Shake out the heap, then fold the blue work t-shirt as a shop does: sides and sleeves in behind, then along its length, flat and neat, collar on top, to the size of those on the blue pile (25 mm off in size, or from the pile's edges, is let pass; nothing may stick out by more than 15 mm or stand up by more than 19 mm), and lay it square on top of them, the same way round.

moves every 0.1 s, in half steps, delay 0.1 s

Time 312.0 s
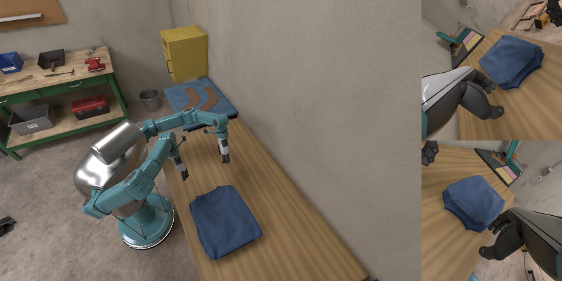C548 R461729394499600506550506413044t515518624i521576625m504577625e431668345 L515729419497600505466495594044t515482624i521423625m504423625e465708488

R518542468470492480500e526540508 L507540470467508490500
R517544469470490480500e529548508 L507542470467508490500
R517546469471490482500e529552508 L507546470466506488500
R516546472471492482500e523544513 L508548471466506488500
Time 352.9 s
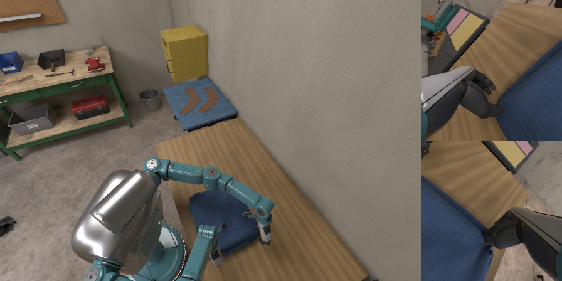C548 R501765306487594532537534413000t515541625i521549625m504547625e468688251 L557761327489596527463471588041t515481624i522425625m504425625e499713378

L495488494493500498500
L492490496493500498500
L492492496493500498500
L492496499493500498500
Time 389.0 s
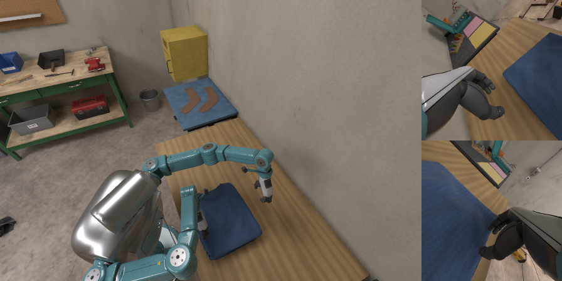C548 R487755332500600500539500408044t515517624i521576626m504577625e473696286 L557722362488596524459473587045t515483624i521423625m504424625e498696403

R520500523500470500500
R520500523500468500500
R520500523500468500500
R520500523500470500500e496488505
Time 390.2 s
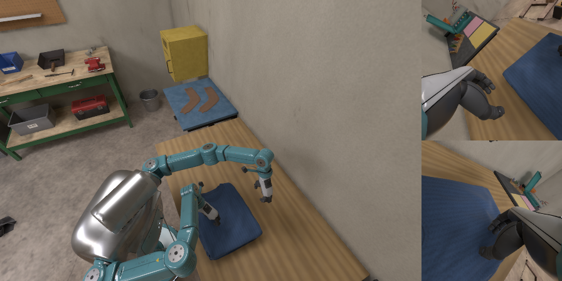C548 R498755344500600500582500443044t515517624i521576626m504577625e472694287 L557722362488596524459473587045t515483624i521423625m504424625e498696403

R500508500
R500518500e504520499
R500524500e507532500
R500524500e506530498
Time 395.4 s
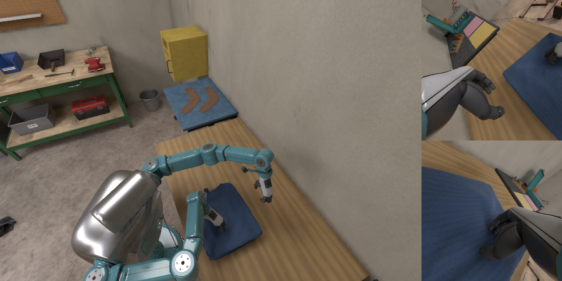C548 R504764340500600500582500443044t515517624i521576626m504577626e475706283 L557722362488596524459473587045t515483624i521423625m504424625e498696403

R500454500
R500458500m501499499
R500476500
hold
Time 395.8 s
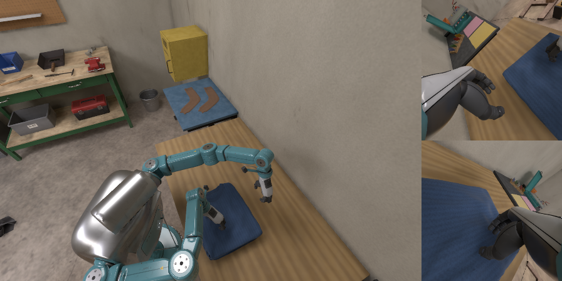C548 R504756340500600500582500443045t515517624i521577626m504577626e474703283 L557722362488596524459473587045t515483624i521423625m504424625e498696403

hold
R485482494504508502500e496474495 L491500502503502500500
R467464487509516505500e491446489 L482500503
R459454483510522507500e487432483 L478500504
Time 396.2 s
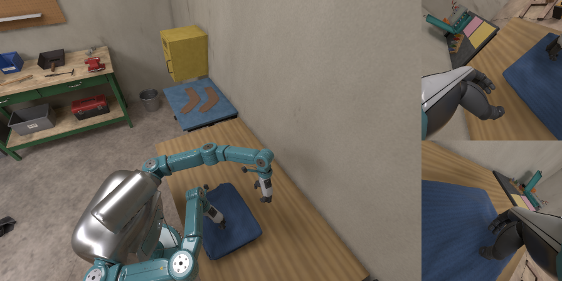C548 R503754340499600501581501441044t515517624i521577626m504576625e474700282 L557722362488596525460472587045t515483624i521423625m504424625e498696404

R459456483509522508500e485438484 L478500504
R459456483507522510500e485446487 L478500504501502502500
R459456483510522510500 L478500504
R459456483510522510500e477440483 L477500503
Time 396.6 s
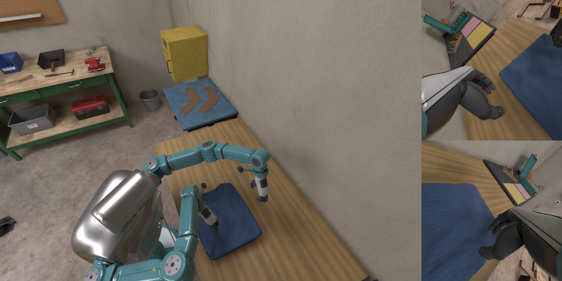C548 R493743336494599509569511428044t515517624i521577626m504576625e471686277 L552722363489596526461471587045t515483624i521423625m504424625e497697410

R461458482509522508500e471432485 L478500501501500502500
R459456483509522508500e468436482 L478500504501502502500
R459456483510520510500e472450476 L478500504501502502500
R461456482509520508500e467448477 L480500503
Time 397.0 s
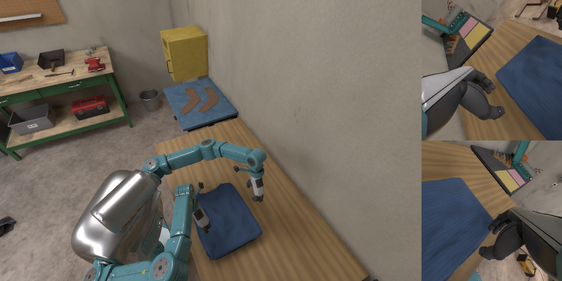C548 R484734333491598518556520419044t515517624i521577626m504576625e464672273 L547722364488596527462470588045t515483624i521423625m504424625e496698414

R459456483509522508500e460444481 L480500503501502502500
R459456483509522508500e459446479 L478500504e493496518
R462460484509520508500e469464476 L480500503
R475474491505512506500 L487500503
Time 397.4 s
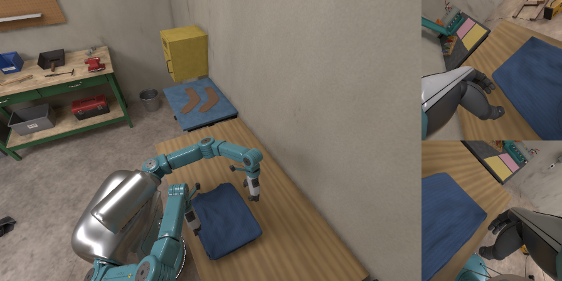C548 R477726330489596525543528414044t515517624i521577626m504576625e458664270 L543722365488595528463470588045t515483624i521423625m504424625e495699417

hold
hold
R500500500
hold
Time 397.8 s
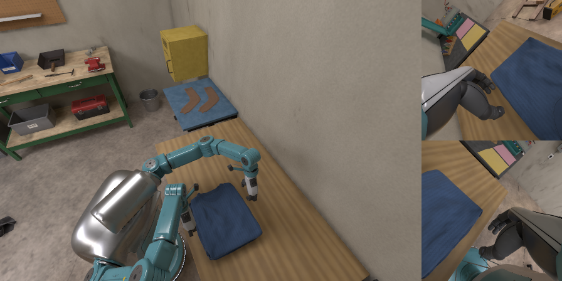C548 R473723329488595528537531412044t515517624i521577626m504576625e456662268 L541723365488595528463470588045t515483624i521423625m504424625e495698418

hold
R507516482494502499500 L526516485496498498500
R513530465489504496500 L548532471491494495500
R515540458486504495500 L557542466487494493500
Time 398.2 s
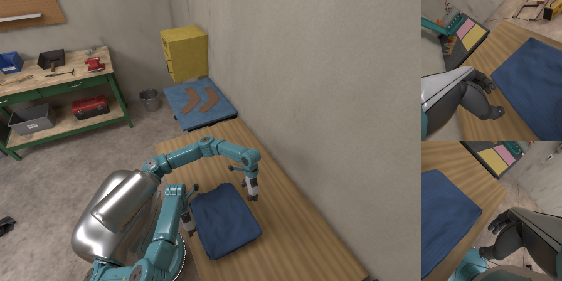C548 R474723328488596527537529412044t515517624i521577626m504576625e456662267 L543723364488596527462471588045t515483624i521423625m504424625e495699417

R514542462485502494500 L554542469487494493500
R512542466485502494500 L546544472487494493500
R513544467485504494500 L542546473485492491500
R512548473485504494500 L537548476485492491500
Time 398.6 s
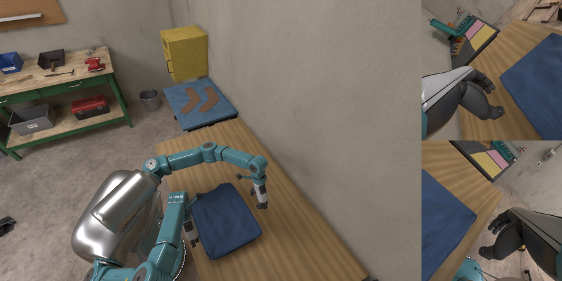C548 R477732319493598517536518409044t515517624i521577626m504576625e458664266 L554732357491598517457481588045t515483624i521423625m504424625e498704411

R511550479485504494500 L531550481487494493500
R511550481485504494500 L522550483487494493500
R509552485486502495500e520526520 L518550484487494493500
R507554490489502496500e529542515 L511552489487494493500e495532519
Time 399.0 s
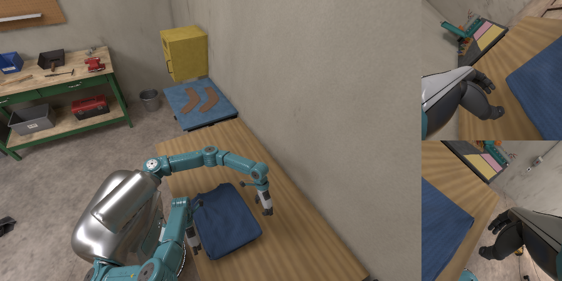C548 R480744313498600505534506406044t515517624i521577626m504576625e462669270 L562744351497600506451493587045t515483624i521423625m504424625e498713411

R507556492492502496500e533552507 L507556492491496495500
R508558497495502496500e537566502 L502556493495498496500
R509562498e539580495 L500560493
R512564499e535588493 L497562492
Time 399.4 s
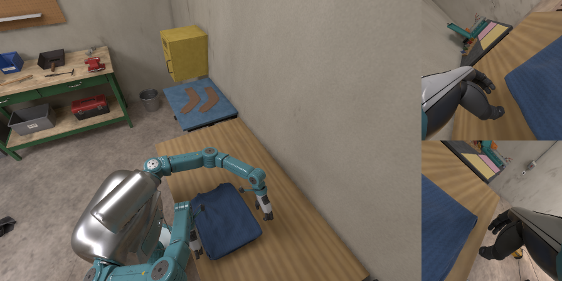C548 R481755312500600500533500405044t515517624i521577626m504576625e467678271 L563754349500600500449500586045t515483624i521423625m504424625e497718414

R510562500e528586491 L495560494
R504540499e515552496 L495538496
Re504518499
R500502500
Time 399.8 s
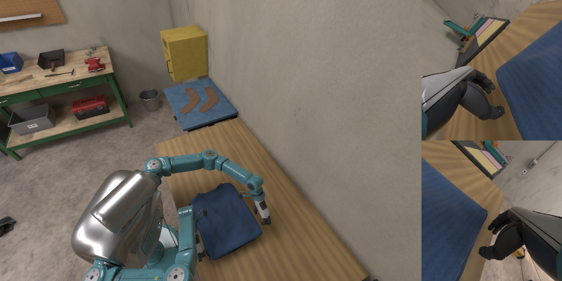C548 R483767311500600500532500405044t515517624i521577626m504576625e473694269 L562766348500600500449500586045t515483624i521423625m504424625e496723414

hold
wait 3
L500498500
hold
hold
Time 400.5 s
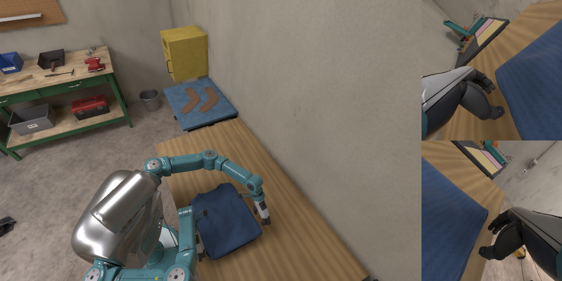C548 R483767312500600500532500405044t515517624i521577626m504576625e473694269 L562766348500600500449500586045t515483624i521423625m504424625e496723414

hold
R504500502 L496500498
R509500505e503514498 L490502497
R512500506e505522496 L489502496
R511500504e505522496 L488502494
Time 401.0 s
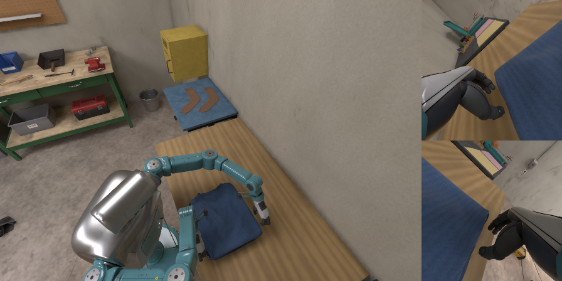C548 R484767312500600500533500405044t515517624i521577626m504576625e473695269 L561765348500600500449500586045t515483624i521423625m504424625e496723415

R511500504e503516498 L488502494
R512500506e503518500 L489500496
R512500506e503518500 L489500496
R511502504e503518500 L489502496
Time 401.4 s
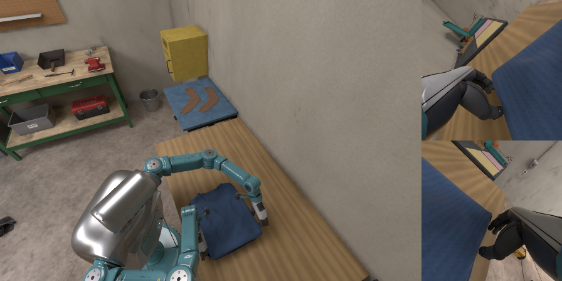C548 R487767313500600500532500405044t515517624i521577626m504576625e474699269 L559766347500600500449500586045t515483624i521423625m504424625e496724416

R511500504e502514503 L489500496
R511498504e501504504 L489498496
R509498505 L486498495
R511498504 L489500496
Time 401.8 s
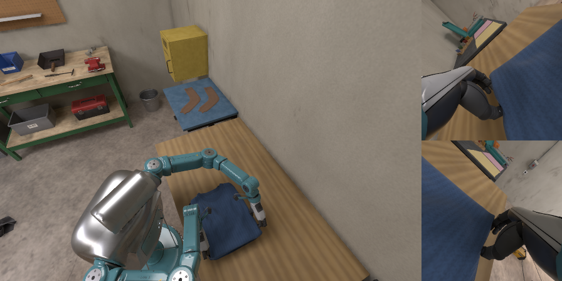C548 R489766314500600500532500405044t515517624i521577626m504576625e475702270 L556766346500600500449500586045t515483624i521423625m504424625e495724418

L493500498
hold
R501500502
hold
hold
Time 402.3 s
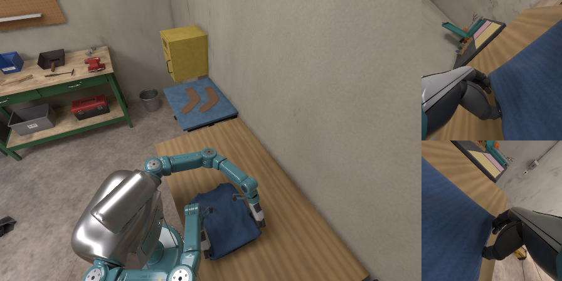C548 R490766315500600500532500405044t515517624i521577626m504576625e475702270 L555765345500600500449500586045t515483624i521423625m504424625e495724418

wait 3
R489500496 L510500503
R481500492 L518500507
R480500490 L522500509
R480500490 L522500509
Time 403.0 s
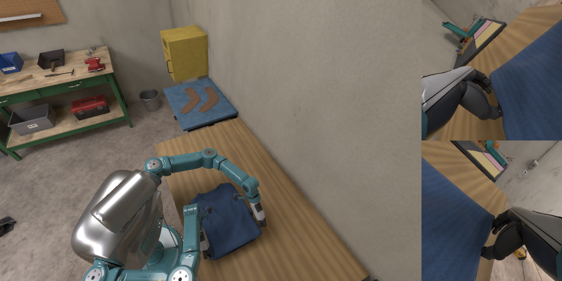C548 R488766314501600500533500405044t515517624i521577626m504576625e474702269 L557765346500600500449500586045t515483624i521423625m504424625e495724417

R477500490e498492494 L523500510
R478500491e498486497 L520500510
R488500494e498486497 L512500506
R496500498e500498500
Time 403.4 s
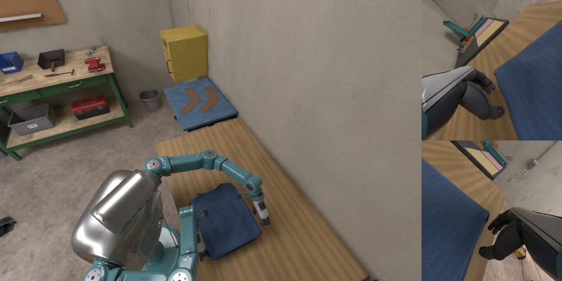C548 R484766312501600500533500405044t515517624i521577626m504576625e474700268 L561765348500600500449500586045t515483624i521423625m504424625e496723415

hold
hold
hold
R490500520e503514518 L495500516
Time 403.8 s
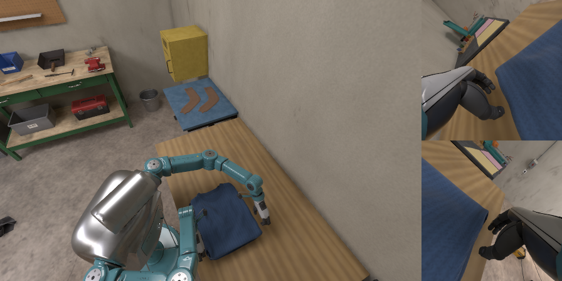C548 R483766312500600500532500405044t515517624i521577626m504576625e474700268 L562766348500600500449500586045t515483624i521423625m504424625e496724414

R482502539e506530534 L489500531
R478502550e504526545 L485500539
R483502546500498503500 L484500535
R492500529 L489500521
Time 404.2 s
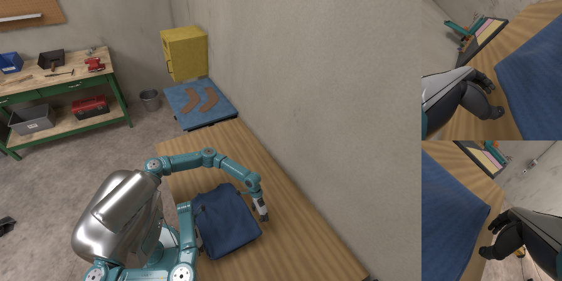C548 R480766320500600500533500405044t515517624i521577626m504576625e475704276 L560765354500600500449500586045t515483624i521423625m504424625e493724421

R499500511500500500500
hold
L500500500
hold
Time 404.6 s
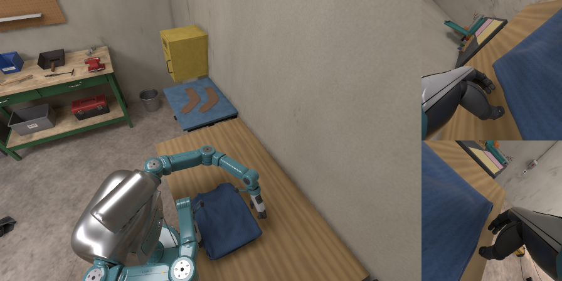C548 R479767322500600500533500406044t515517624i521577626m504576625e475704277 L559765356500600500449500586045t515483624i521423625m504424625e493724422

hold
R503500500 L496502498
R504500502 L490502497
R506502505 L488502494
R509502505 L488500494
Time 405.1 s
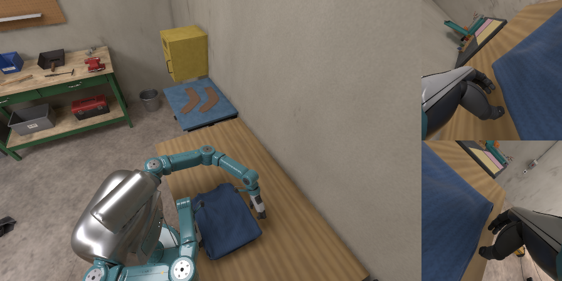C548 R480767322500600500533500406044t515517624i521577626m504576625e475704278 L557766356500600500449500586045t515483624i521423625m504424625e493724423

R511500504 L488500494
R511500504 L489500496
R511500504 L488500494
R511500504 L488500494
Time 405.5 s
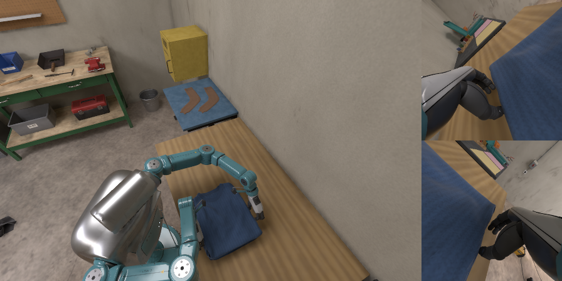C548 R482767323500600500533500406044t515517624i521577626m504576625e475705278 L555766355500600500449500586045t515483624i521423625m504424625e492724424

R511498504 L486500495
R511498504 L488500497
R511498504 L489500496
R511498504 L491500495
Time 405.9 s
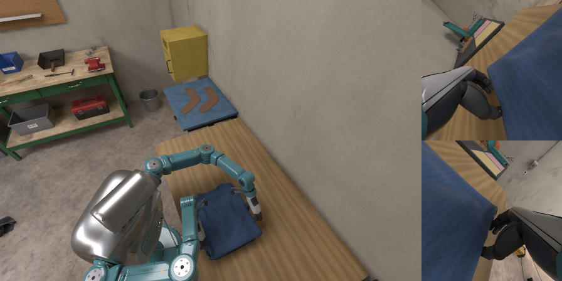C548 R484766324499600500533500406044t515517624i521577626m504576625e475704279 L552766354500600500449500586045t515483624i521423625m504424625e491724426

L492500496
hold
hold
hold
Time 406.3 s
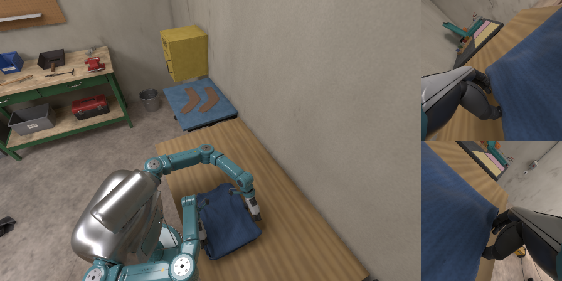C548 R485766325500600500533500406044t515517624i521577626m504576625e475704280 L551766353500600500449500586045t515483624i521423625m504424625e491724426

hold
R492500496 L511500504
R484500492 L519500508
R480500490 L525498509
R478500491 L525498509
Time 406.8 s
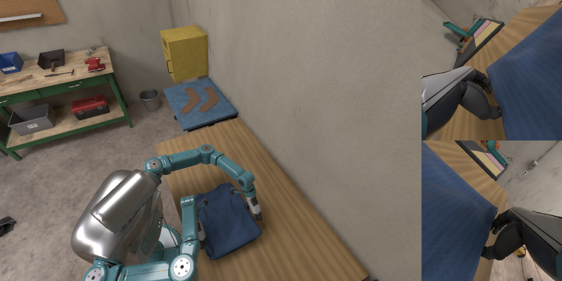C548 R483766324500600500533500406044t515517624i521577626m504576625e475704278 L554766354500600500449500586045t515483624i521423625m504424625e492724425

R481500492 L524500512
R484500492 L521502511
R489500496 L515500506
hold
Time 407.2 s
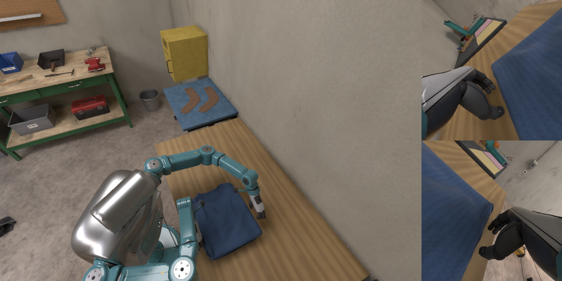C548 R480766322500600500533500406044t515517624i521577626m504576625e475705277 L558766356500600500449500586045t515483624i521423625m504424625e493724422

L500500500
hold
hold
hold
R491500515500498500500e486422531 L493500518
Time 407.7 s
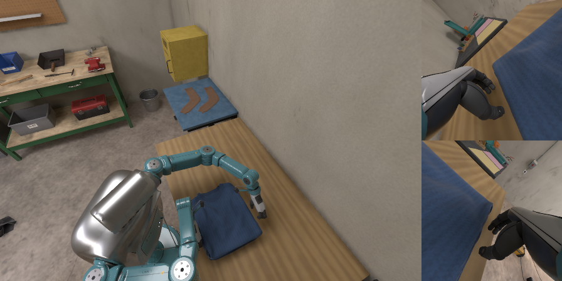C548 R479766322500600500533500406044t515517624i521577626m504576625e475705277 L559766356500600500449500586045t515483624i521423625m504424625e493724422

R487502520500500500500e466366561 L485500537
R487500520e465394560 L480498546
R490498520500502500500e476452538 L480498543
R492500519e486480531 L483502541
